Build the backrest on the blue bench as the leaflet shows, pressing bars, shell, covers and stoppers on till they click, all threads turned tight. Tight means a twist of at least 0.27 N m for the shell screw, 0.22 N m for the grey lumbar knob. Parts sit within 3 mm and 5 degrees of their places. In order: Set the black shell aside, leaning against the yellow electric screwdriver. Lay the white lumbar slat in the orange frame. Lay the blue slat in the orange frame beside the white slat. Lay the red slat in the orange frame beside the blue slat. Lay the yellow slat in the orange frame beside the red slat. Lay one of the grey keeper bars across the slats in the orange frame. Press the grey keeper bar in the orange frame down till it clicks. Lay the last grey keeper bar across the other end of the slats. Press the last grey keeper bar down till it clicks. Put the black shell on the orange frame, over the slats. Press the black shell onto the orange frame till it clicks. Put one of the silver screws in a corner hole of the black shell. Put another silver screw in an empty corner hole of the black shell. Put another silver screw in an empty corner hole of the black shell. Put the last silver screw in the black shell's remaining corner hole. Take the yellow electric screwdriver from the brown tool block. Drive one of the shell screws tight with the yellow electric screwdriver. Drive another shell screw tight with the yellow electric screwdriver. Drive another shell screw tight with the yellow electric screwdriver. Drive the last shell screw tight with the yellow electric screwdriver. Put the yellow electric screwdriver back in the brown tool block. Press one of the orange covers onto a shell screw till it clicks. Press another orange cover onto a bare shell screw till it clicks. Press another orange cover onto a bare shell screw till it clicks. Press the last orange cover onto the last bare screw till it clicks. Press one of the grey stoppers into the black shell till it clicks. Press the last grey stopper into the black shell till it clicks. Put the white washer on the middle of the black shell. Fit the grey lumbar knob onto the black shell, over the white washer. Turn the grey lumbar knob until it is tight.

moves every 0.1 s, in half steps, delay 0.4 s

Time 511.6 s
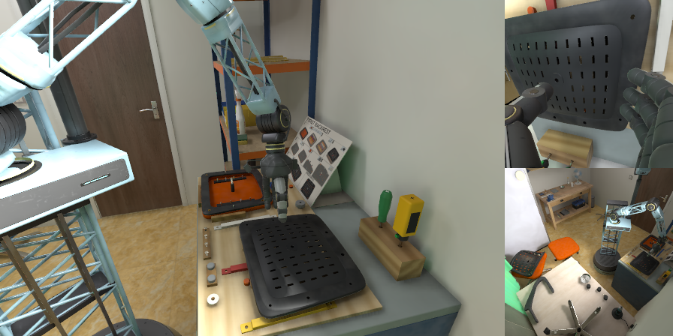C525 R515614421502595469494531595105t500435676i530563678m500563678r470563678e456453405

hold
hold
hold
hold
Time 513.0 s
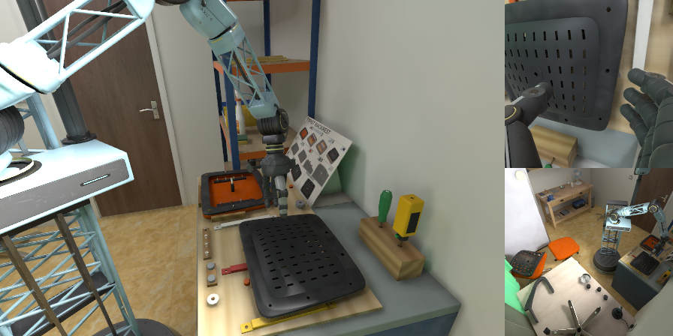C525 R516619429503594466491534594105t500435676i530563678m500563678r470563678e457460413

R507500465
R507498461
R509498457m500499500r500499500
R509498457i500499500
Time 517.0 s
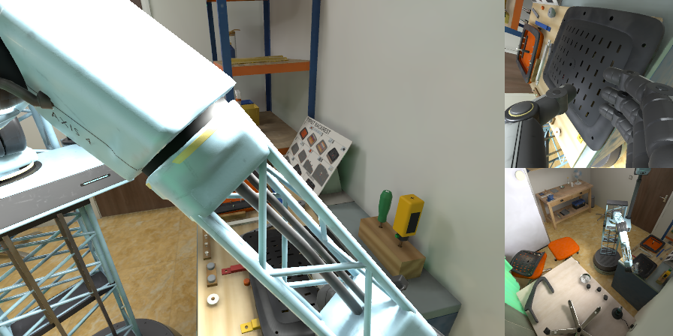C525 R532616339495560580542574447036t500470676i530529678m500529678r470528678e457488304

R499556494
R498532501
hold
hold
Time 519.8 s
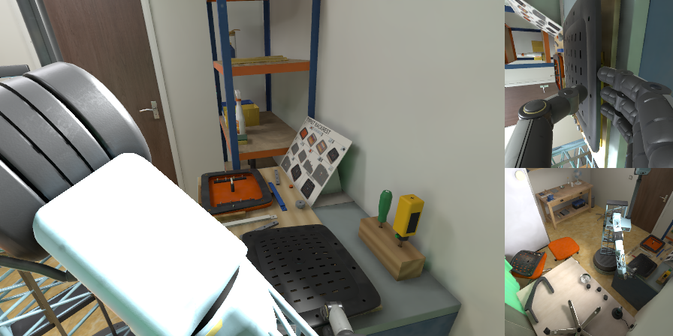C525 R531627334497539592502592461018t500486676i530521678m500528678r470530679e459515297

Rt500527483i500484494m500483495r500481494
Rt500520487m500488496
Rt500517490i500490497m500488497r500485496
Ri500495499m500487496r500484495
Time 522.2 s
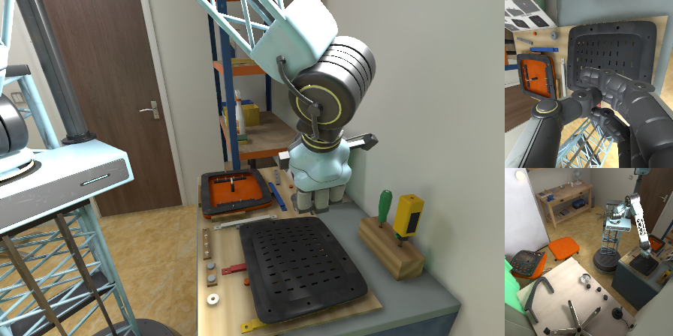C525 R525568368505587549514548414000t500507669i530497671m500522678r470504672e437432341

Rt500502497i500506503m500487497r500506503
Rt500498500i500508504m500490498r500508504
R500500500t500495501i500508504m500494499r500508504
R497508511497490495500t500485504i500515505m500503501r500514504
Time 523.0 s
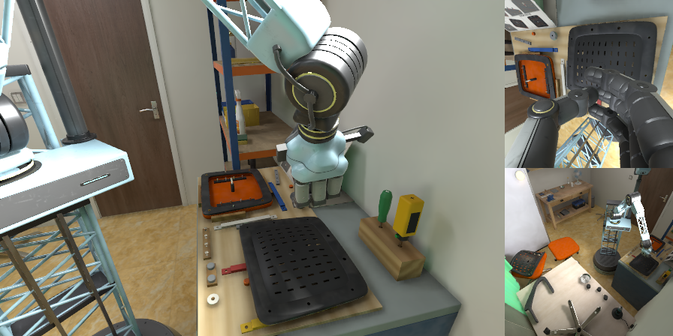C525 R525567369505587548514547413000t500501670i530504675m500519678r470512676e435430344

R493532539482452478500i500519497
R492532537482450478500t500490498
R492530537483448480500m500502499
R493528535483448482500i500501500m500500499
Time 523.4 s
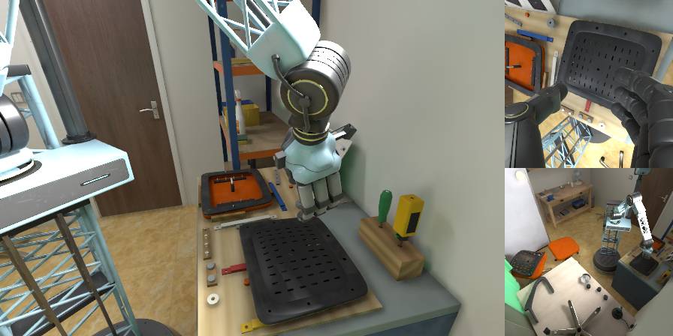C525 R524573375505591542539537416081t500449678i530551680m500554681r470553680e437430346

R493528532481448483500
R493528532482448485500m500499500
R493526532482448485500
R493526532481448488500
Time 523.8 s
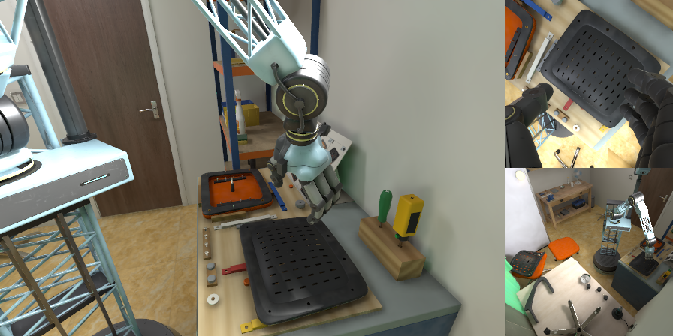C525 R523579382505594534568522430106t500435676i530563678m500564679r470562678e439431351

R493526532482448490500
R495526531482446490500
R496526528482446492500
R494524529483446494500
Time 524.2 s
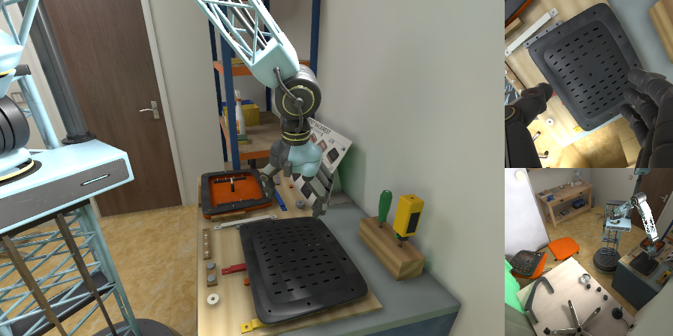C525 R522585388504597523591506458106t500435676i530563678m500563678r470562678e442432357

R493526532481446495500
R492526530482446497500
R492524530482446497500
R494524529483446499500
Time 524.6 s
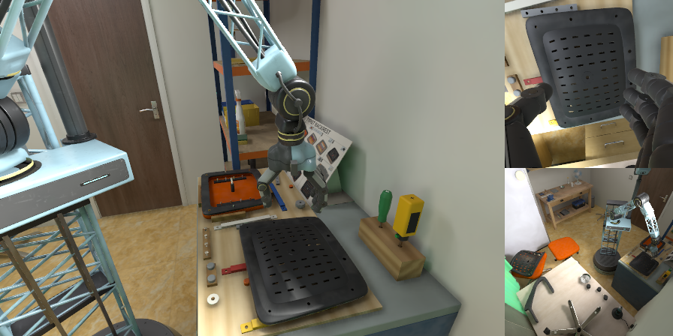C525 R521590394504599513600497495105t500435676i530563678m500563678r470562678e445434364

R494526529482446501500
R495528531480446502500
R493528532481446504500
R492528533482446506500
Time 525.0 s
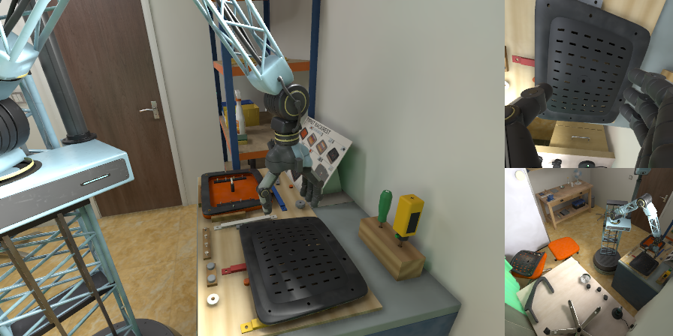C525 R520596401504600500592496538105t500435676i530563678m500563678r470562678e448437373

R493526532482446506500
R494528534484446507500
R494530536482446509500
R494532536483448510500
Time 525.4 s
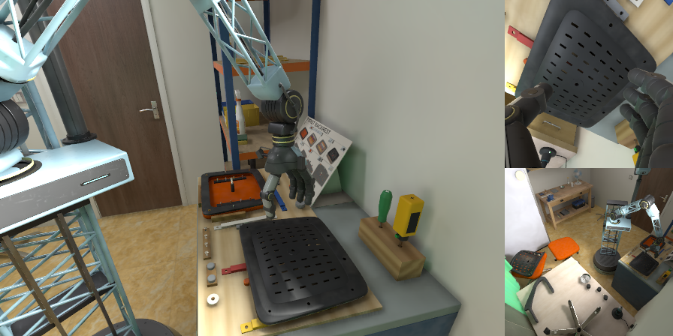C525 R518602407503599489571506570105t500435676i530563678m500563678r470562678e452442381

R492534537484448512500
R492534537484452512500
R492532537484456512500
R491530536486462511500
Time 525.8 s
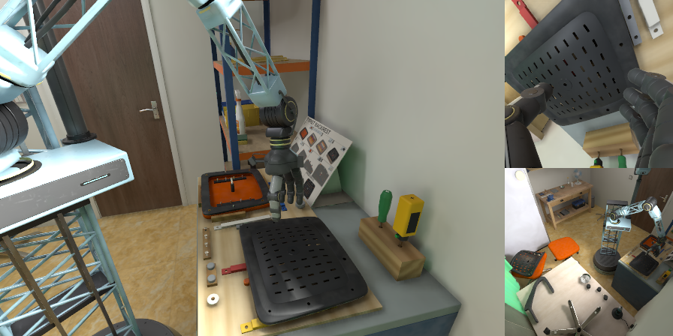C525 R518607413503598480543517589105t500435676i530563678m500563678r470562678e456447389

R493526532490468511500
R495518519494480506500
R500508507497492502500
hold
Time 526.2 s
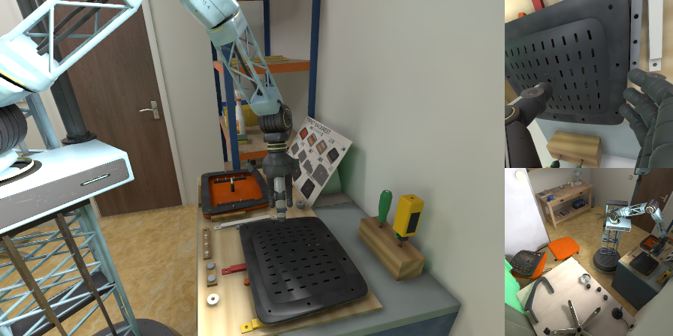C525 R516614420503595470508530595105t500435676i530563678m500563678r470562678e460455398

R499498498500500500500
hold
R499506498
R499524498
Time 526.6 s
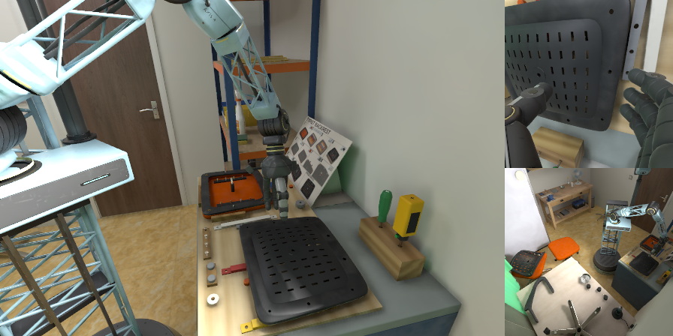C525 R516618424503594465492535593105t500435676i530563678m500563678r470562678e462460402

R499542498
R499548498
R499540494502498499500
R502522485
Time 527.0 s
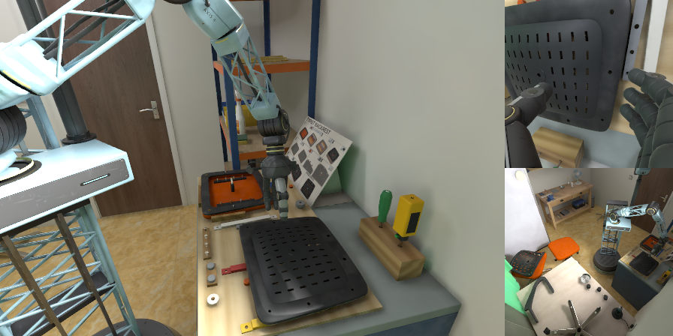C525 R515618424503594466492535593105t500435676i530563678m500563678r470562678e462460402

R505508474
R507500465
R509498460
R511500456
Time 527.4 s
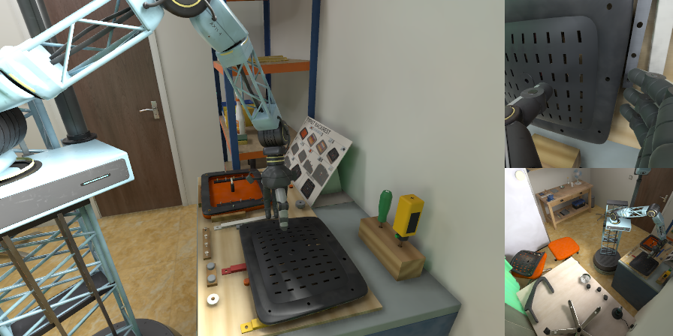C525 R515627423503594466491534594105t500435676i530563678m500563678r470562678e465466404

R510500459i500499500
R509500464
R507500473500498500500
Ri500498500m500498500
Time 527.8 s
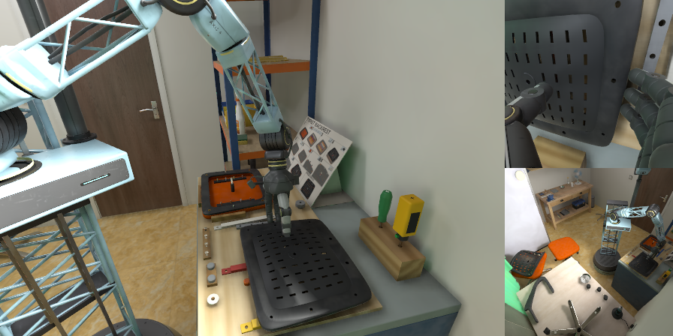C525 R517628417503594466491534594106t500435676i530564678m500564678r470563678e465465401

R501494497
R499482503m500498499
R499466498502504499500t500503500i500499500m500501500r500497500
R501452486505512497500t500506500i500501500r500494500
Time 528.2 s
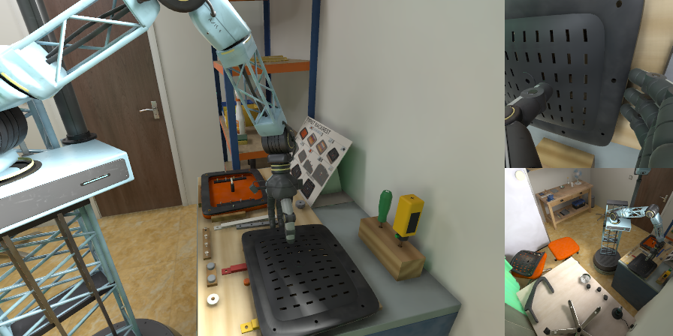C525 R519628410503594467490533594106t500435676i530564678m500564678r470563678e466465397

R506452464512528493500t500510500i500501500r500491500
R514468441523546488500t500510500r500489500
R515486424532562488500t500508500r500489500
R514496417536570490500t500506500r500488500
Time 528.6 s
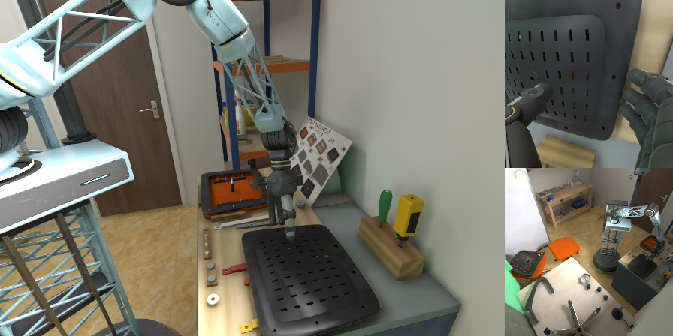C525 R519623410503594467492533594104t500435676i530563678m500563678r470562678e465462395

R514498422536574495500t500505500r500488500
R514498429537574499500t500504500r500488500
R514498434536572502500t500505500r500488500
R513498436536570506500t500507500r500488500
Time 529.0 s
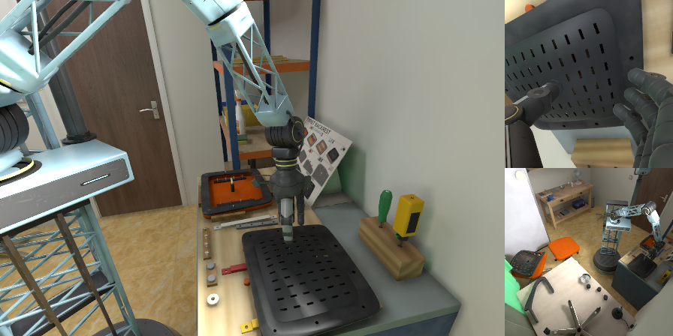C525 R521618398503598482527516595096t500445676i530563678m500564678r470550678e462454382

R513500439534570510500t500510500r500495500
R513500439534570515500t500511500r500495500
R511502440535572519500t500512500r500497500
R512500437537572522500t500512500
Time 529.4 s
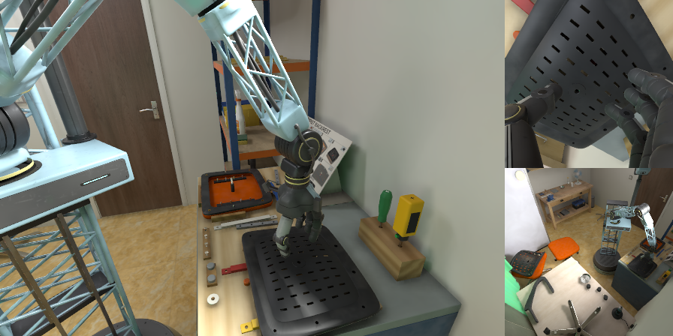C525 R523617386501600502566498575092t500449676i530563678m500564678r470538678e461453359

R512500437537572527500t500503499i500497500m500497500r500498499
R512500437536570532500t500512497i500489500m500489500r500492498
R513502439536568537500t500502500i500497500m500498500r500499500
R513502439536564541500t500503501i500496500m500497500e484568410
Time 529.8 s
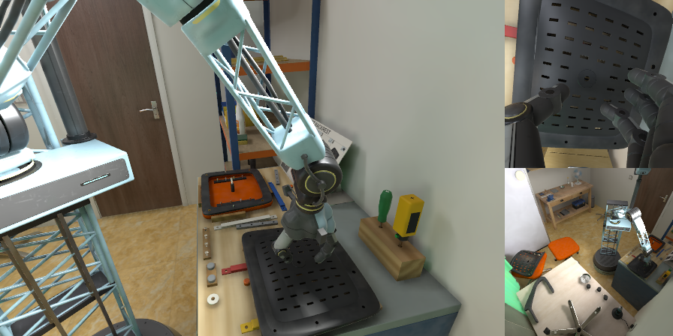C525 R525617373499596528596493526080t500461676i530563678m500564678r470530678e458459334

R513502436536562544500i500496500m500497500e485568420
R512502435533560548500i500492500m500492500e491570433
R512502435532558551500t500501500i500489500m500489500r500501500
R514502434533554555500i500488500m500488500
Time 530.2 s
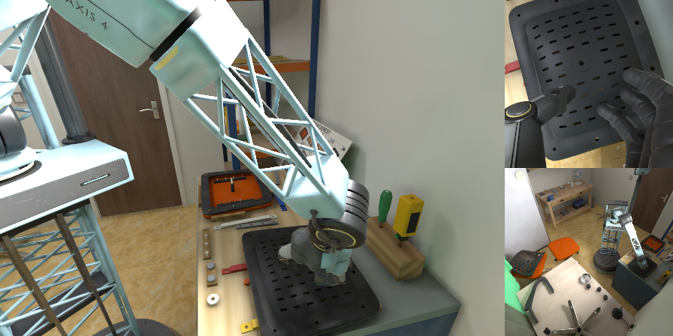C525 R527617363498588548598511484065t500469674i530557678m500558678r470525677e454469313

R514504429532550558500i500488500m500488500
R514510426532546562500i500488500m500488500
R513518425531544563500i500488500m500488500
R513538432529536560500i500488500m500488500
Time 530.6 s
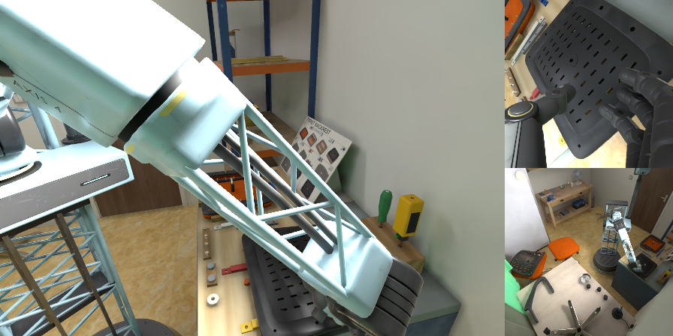C525 R529617348497571570569552450059t500469676i530549678m500551678r470528678e452482300

R510556443523528551500t500505499i500498500m500498500r500498500
R506570466514516531500t500516495i500495498m500494498r500492498
R503566486t500499500i500498500m500498500r500501500
R500544500t500499500i500498500m500498500r500501500
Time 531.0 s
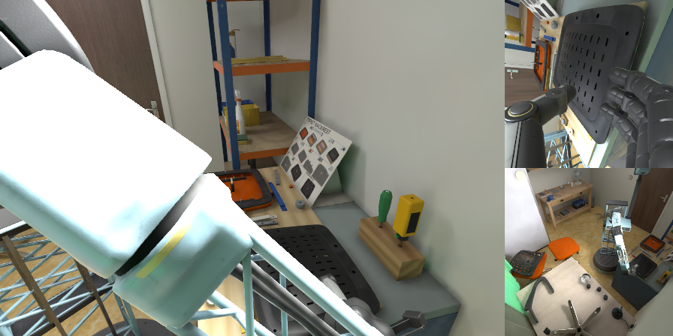C525 R532618334496552585523583450045t500469676i530535678m500537678r470528678e453499294

R499518503500500500500t500492502i500498501m500497501r500504501
hold
R498500501
hold
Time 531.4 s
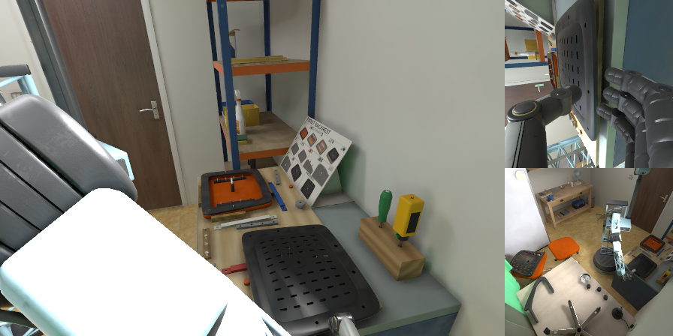C525 R533631328495544590502590457032t500476674i530530677m500531678r470525677e456521292

Rr500501500
hold
R498500501
hold
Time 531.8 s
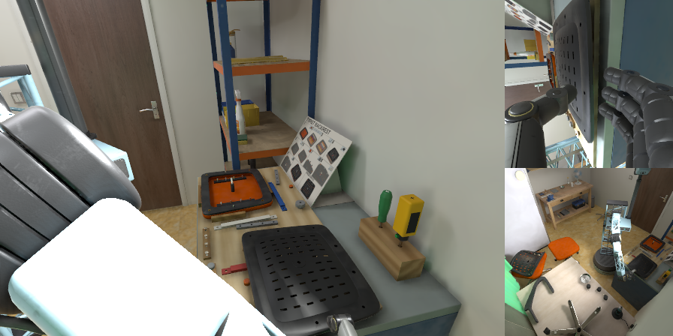C525 R533632328495543590502590457035t500470675i530529678m500529678r470528678e456523293

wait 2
R494504517
R489506532500502500500
R488506538
R490502529
R495500526
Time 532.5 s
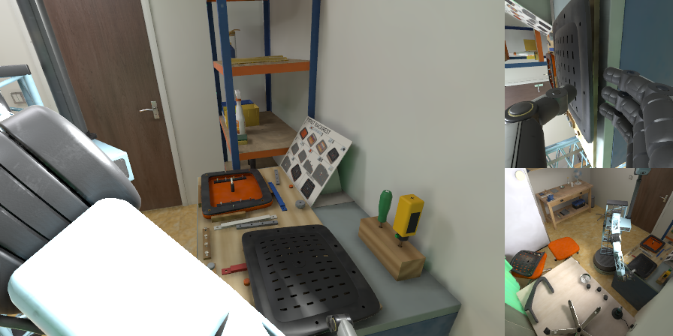C525 R533632328495544590502590456036t500470675i530528678m500529678r470529678e456523293

R496500525
R495500526
R493500523t500501501i500498500m500498500r500499500
R495500515t500504501i500495500m500495500r500495500
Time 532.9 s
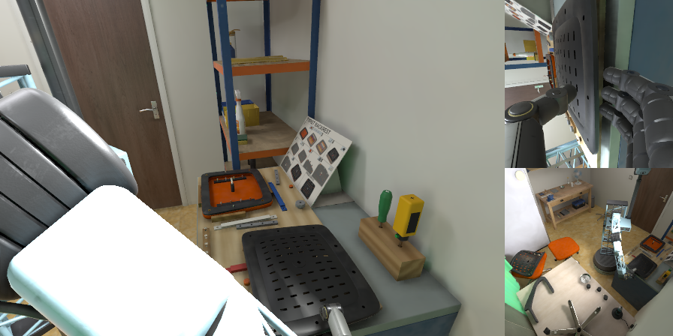C525 R531633335496543590502590457036t500470675i530528678m500529678r470529678e456520293

R496498505m500495500
Rt500505500i500495500m500495500r500495500
R498496497503500501500t500506500i500501500m500499500r500501500
R499494498t500506500i500501500r500501500
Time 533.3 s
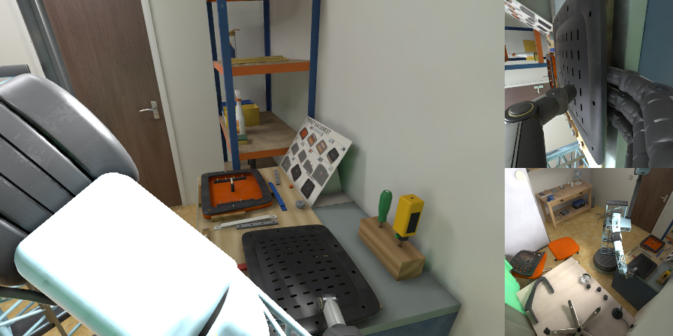C525 R530633340496544590502590457035t500470676i530528678m500528678r470529678e456517294

R501494497503500501500t500506500
R501492497503500498500t500506500
R501492497504500500500t500506500
R501490497504500500500t500506500
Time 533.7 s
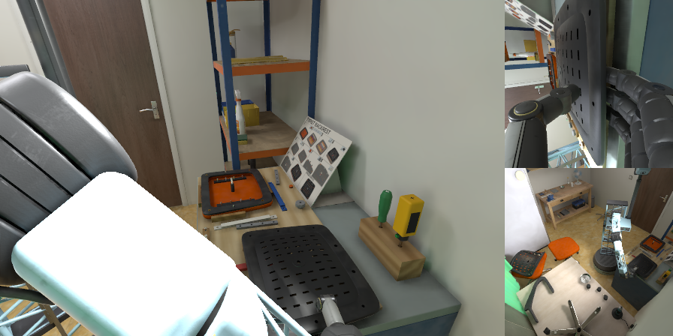C525 R530633340496543590501590457026t500476676i530525678m500525679r470525678e456517293

R499488498t500506500
R499486498503500498500t500506500
R499484498t500506500
R499484498503500498500t500503498i500497499m500497499r500498499
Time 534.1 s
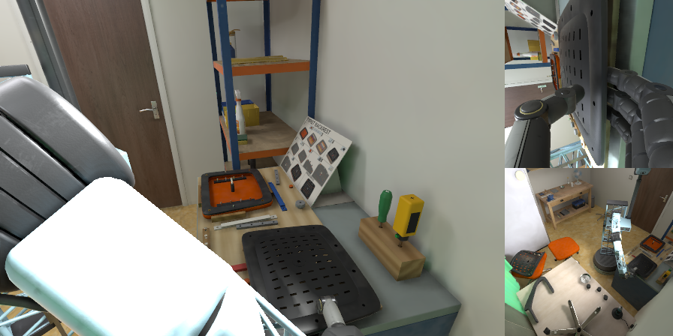C525 R530631340496541591502591459021t500482676i530526678m500526679r470526678e456518293

R501484497t500511494i500492498m500491497r500492498
R499488498503500501500t500521488i500486496m500485495r500486496
R502492499503500501500t500527483i500482494m500482493r500483494
R500496500t500524485
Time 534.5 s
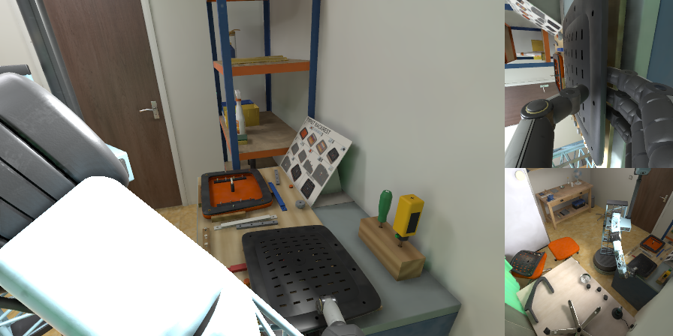C525 R530629339497539592503592461014t500489676i530526678m500526679r470526678e455517292

Rt500524485i500484494m500483494r500484494
Rr500485495
hold
hold
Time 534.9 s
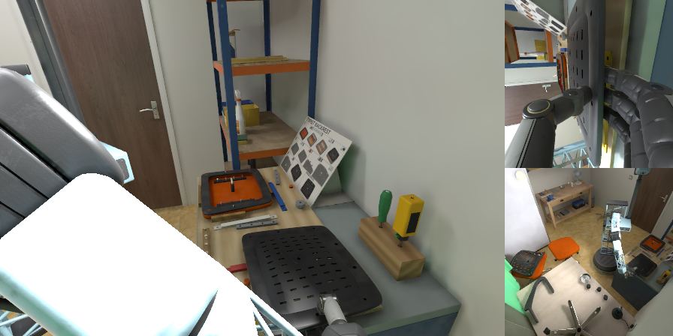C525 R530627339497537593503593463004t500494673i530522677m500522677r470522677e455516291

R499462503491500496500e487446494
R499424505481500495500e480392498
R499398510474500492500
R495402512474500495500
R497406518474500495500
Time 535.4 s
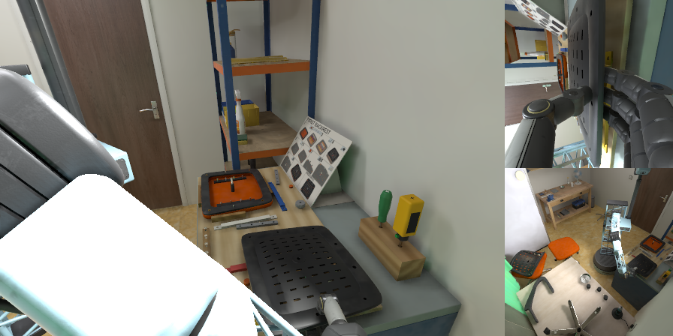C525 R530626339497537593503593463004t500494673i530521677m500521677r470521677e454517291

R494406522473500493500
R492406533473498493500
R493408539473498493500
R493412546473498493500
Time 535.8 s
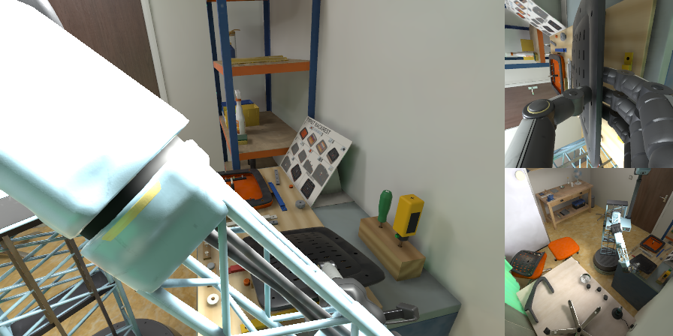C525 R530608342498552585506585448004t500494673i530521677m500521677r470521677e451493293

R490414553471500494500
R487418561472500496500
R488422565474498495500
R485430569473498493500
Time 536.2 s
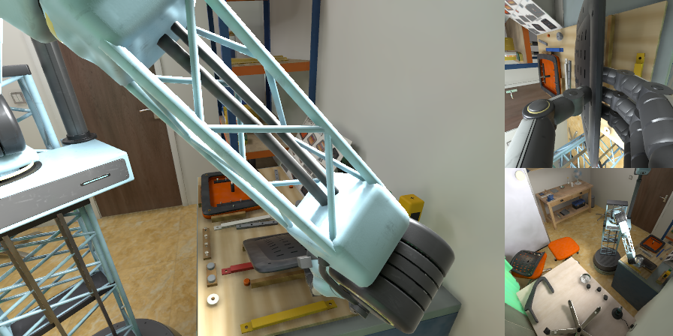C525 R529593347501566575510575434004t500494673i530521677m500521677r470521677e446466304

R485434572473498493500
R483438577471500494500
R484444582471500494500
R483450585471500494500
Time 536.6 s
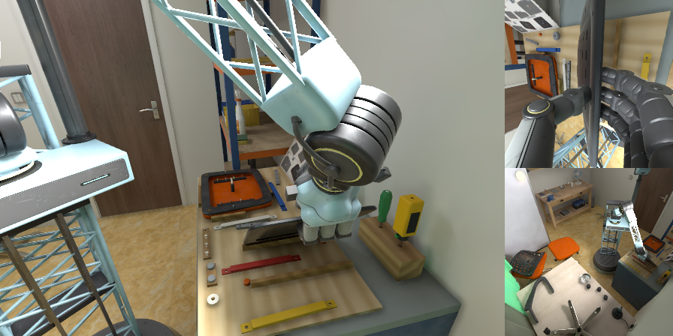C525 R527577359503580561512560421004t500494673i530521677m500521677r470521677e439444321

R484454582472498496500
R484456579474498495500
R486460578474500495500e465468579
R491458575473496498500e473478565
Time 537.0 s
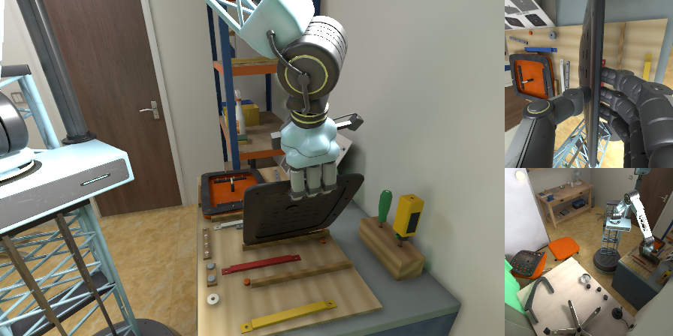C525 R524564376507591541515540409004t500494673i530520677m500520677r470521677e431427342

R505446567473488505500e493492558
R517442553473480509500
R523456531477474504500
R522474510483468499500
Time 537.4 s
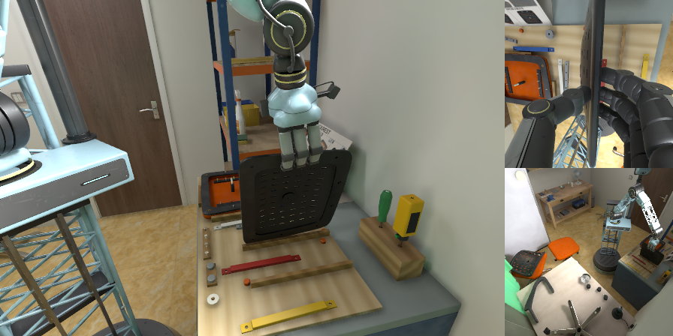C525 R521557390510596525516524404004t500493673i530520677m500520677r470521677e424419361

R520486495486464497500
R520488490487464494500
R520492490487464494500
R523492491489464493500
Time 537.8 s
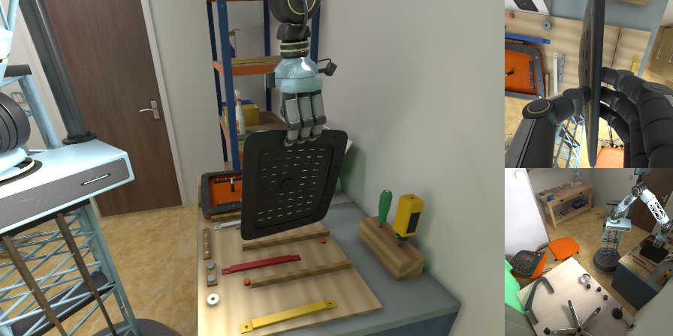C525 R524547401505600507530505405004t500493673i530520677m500520677r470521677e424418371

R533492485491462493500
R543494482492462495500
R552498478496462498500
R558500480498462497500
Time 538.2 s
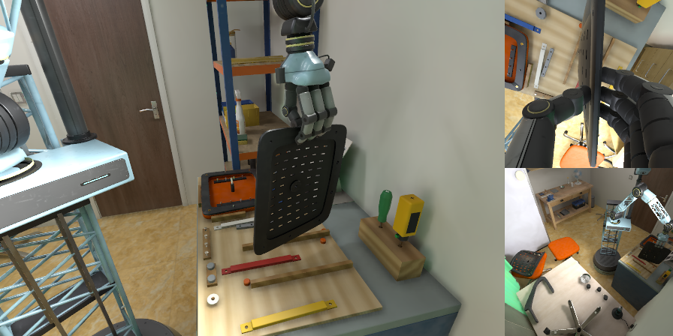C525 R529545399508600499554495416004t500493673i530520677m500520677r470521677e425419373

R561500478500462496500
R559498479498462497500
R558498477498462497500
R560498480498460497500
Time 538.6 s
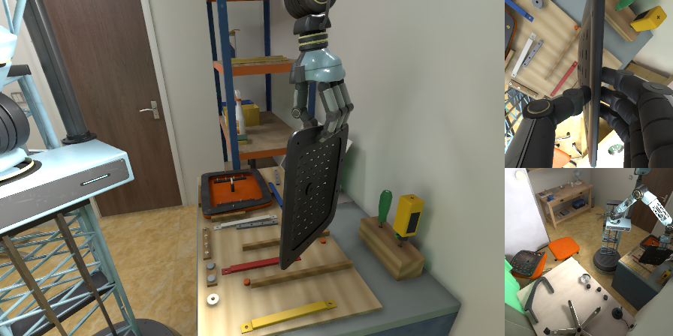C525 R538544395511599497574490433004t500494673i530520677m500520677r470521677e430422371

R561500482500462496500
R564502485500462496500
R568502492501462497500
R570504496499460498500
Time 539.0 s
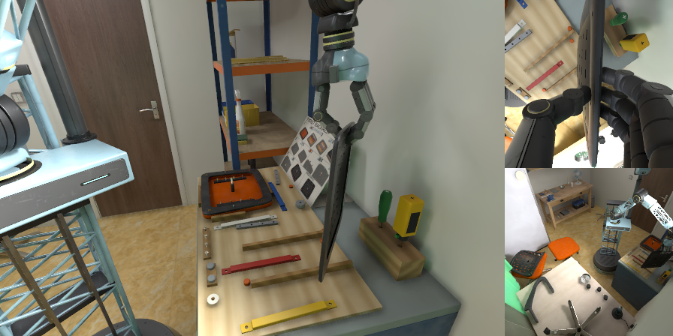C525 R550545391513599499589488456004t500494673i530520677m500520677r470521677e438428365

R572504499500462500500i500486496
R569508499500464500500
R560518499501466497500
R547532500501470497500
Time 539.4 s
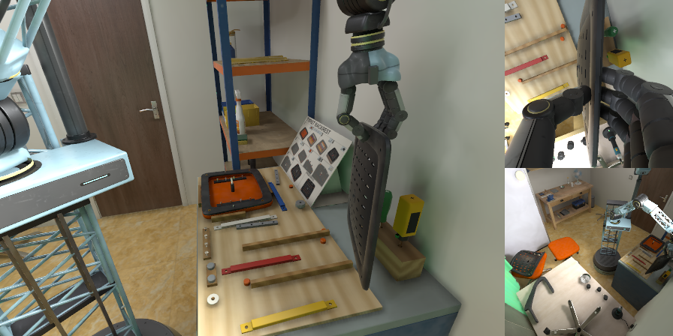C525 R562545388514599503597487479004t500494673i530520677m500520677r470521677e447437360

R529542501501478497500
R517544501499486498500
R507528500
hold
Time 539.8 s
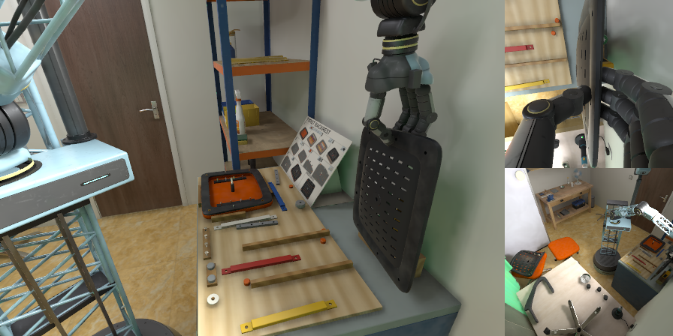C525 R577549388513599507599487508004t500494673i530520677m500520677r470521677e458450358

R497494499
hold
hold
hold
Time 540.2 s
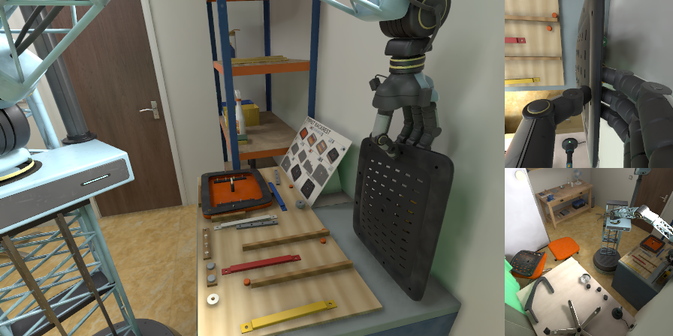C525 R581556388512599507598487516004t500494673i530520677m500520677r470521677e463457357

R498506501
R498516501e507510491
R499520498e507512491
R499518498t500519489i500489496m500488496r500489496e504508495
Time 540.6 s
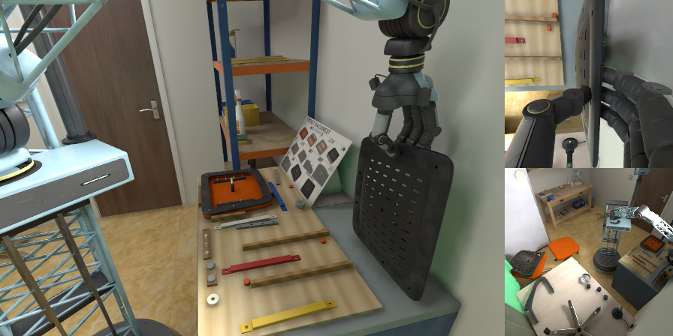C525 R580556388513599507598486516004t500494673i530520677m500520677r470521677e463457357

R497510499t500507497i500496499m500496499r500496499e503502501
R498506501t500499500i500501500m500501500r500501500
R503500501502500492500
R503498501503500486500t500500499i500501500m500501500r500501500
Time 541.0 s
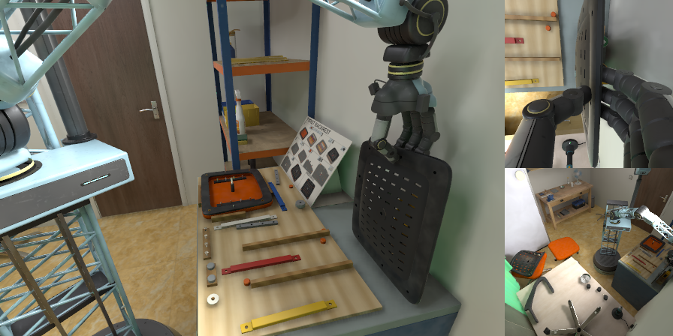C525 R581559388513599507598486516004t500494673i530520677m500520677r470521677e464458356

R505494501504500484500t500500499i500501500m500501500r500501500
R513498502502502485500t500498499i500503500m500503500r500503500
R528502504502502485500t500492500i500506500m500506500r500505500
R536504506504502484500t500485501r500505500
